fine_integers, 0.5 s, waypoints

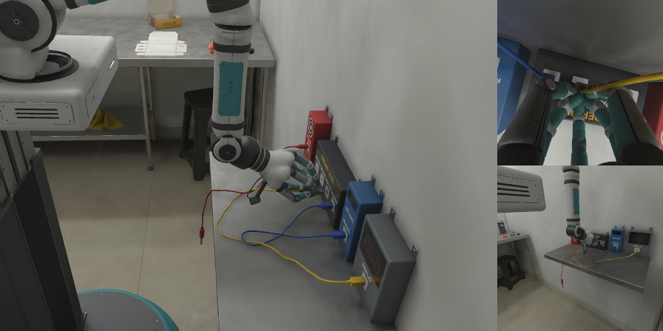R 642 49 871, 87 3 -50, 28 79 54, 6, tips 0 -19 146, 18 1 144, 5 5 145, -6 4 144, 0 -5 141. Camera 398 -819 1511, 8 83 -55, 100 -6 4
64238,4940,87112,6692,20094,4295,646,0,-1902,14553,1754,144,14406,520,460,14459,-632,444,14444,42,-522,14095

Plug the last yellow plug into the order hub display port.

65338,5001,86836,6503,19824,4236,0,0,-868,14004,316,-68,13698,-478,-678,13509,404,-539,13571,574,277,13629
